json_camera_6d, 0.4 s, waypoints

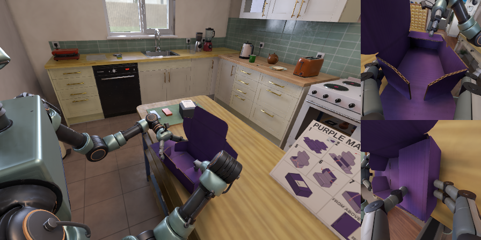R 87 230 696, -17 42 89, 56 78 -26, 53, tips 0 -36 146, 12 34 147, -12 34 147. L -17 154 855, 60 63 -49, -76 27 -59, 126, tips 0 85 139, 12 -83 142, -12 -81 142. Base. Camera 1473, 3 -85 -52
{"right": {"position": [0.087, 0.230, 0.696], "rotation": [0.808, -0.459, 0.368, 0.564, 0.783, -0.261], "gripper": 0.053, "thumb": [0.000, -0.036, 0.146], "index": [0.012, 0.034, 0.147], "middle": [-0.012, 0.034, 0.147]}, "left": {"position": [-0.017, 0.154, 0.855], "rotation": [0.238, -0.732, -0.639, -0.762, 0.267, -0.590], "gripper": 0.126, "thumb": [0.000, 0.085, 0.139], "index": [0.012, -0.083, 0.142], "middle": [-0.012, -0.081, 0.142]}, "base": [0.000, 0.000, 0.000]}

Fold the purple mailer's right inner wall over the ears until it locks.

{"right": {"position": [0.090, 0.242, 0.699], "rotation": [0.807, -0.464, 0.365, 0.573, 0.764, -0.296], "gripper": 0.049, "thumb": [0.000, -0.032, 0.146], "index": [0.012, 0.034, 0.147], "middle": [-0.012, 0.034, 0.147]}, "left": {"position": [-0.017, 0.154, 0.856], "rotation": [0.239, -0.731, -0.639, -0.762, 0.267, -0.590], "gripper": 0.126, "thumb": [0.000, 0.082, 0.142], "index": [0.012, -0.080, 0.144], "middle": [-0.012, -0.079, 0.143]}, "base": [0.000, 0.000, 0.000]}
